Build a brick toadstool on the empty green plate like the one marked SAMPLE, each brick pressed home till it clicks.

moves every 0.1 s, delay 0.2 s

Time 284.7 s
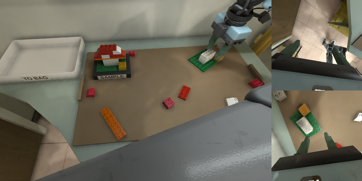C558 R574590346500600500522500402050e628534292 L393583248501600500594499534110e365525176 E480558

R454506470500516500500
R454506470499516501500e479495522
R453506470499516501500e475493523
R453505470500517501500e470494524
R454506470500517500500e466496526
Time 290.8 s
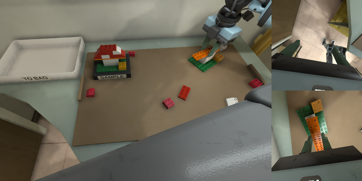C558 R576596356500600500549500413031e624534297 L393583248501600500594499534110e364525176 E480558

R506504505
hold
hold
R500500500
hold
R501502500
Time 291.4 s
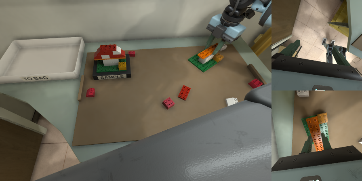C558 R582598360500600500557500418031e624535297 L394583248501600499594499534110e365525176 E480558

R501504500500499500500
R501506500
R500506501
R501503502
R501502502
R499502501
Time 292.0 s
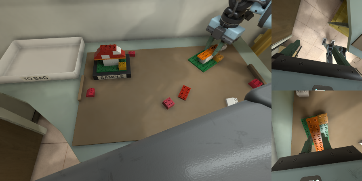C558 R582599360500600500557500418031e624536297 L394583248501600500594499534110e365525177 E480558

R498502499
R499502498
R501502498
R502502499
R503502500
